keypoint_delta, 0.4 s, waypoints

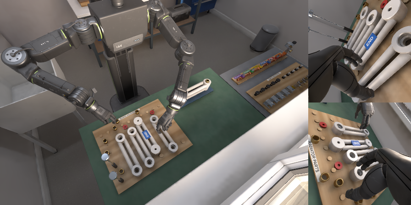R -231 730 361, 0 100 0, 92 0 -39, 54, tips 13 6 105, 20 72 106, 5 72 106, -8 34 55, -18 33 50. L 78 775 330, 18 94 -28, 83 1 56, 60, tips 12 -3 105, 20 -75 106, 5 -76 105, -8 -34 56, -18 -33 50. Base. Camera 1642, 2 84 54, 100 -2 0

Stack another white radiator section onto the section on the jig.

R489500496495499501502499496t500501500i500500500m500500500r500500499l500500499 L494503493496499492501499501t500500500i500500500m500500500r500500500l500500500 B500500500
